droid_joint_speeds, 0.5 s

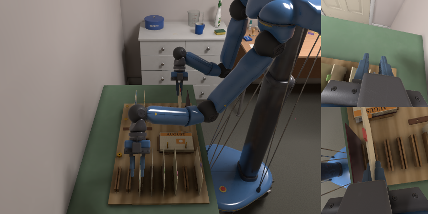R joints -11 0 123 34 -112 -63, 398 -35 141, 1 53 -85, 100 -1 1, 6. L joints 19 35 75 -42 -91 63, 600 548 190, 0 71 -71, 100 0 0, 26. Torso joints 688. Base. Camera 525 1143 973, -1 -79 -62, -100 2 0

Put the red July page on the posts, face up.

[-0.14, -0.02, -0.02, 0.10, 0.26, 0.51, 0.99, 0.00, 0.00, 0.00, 0.00, 0.00, 0.00, 0.72, 0.000, 0.000, 0.000, 0.000]
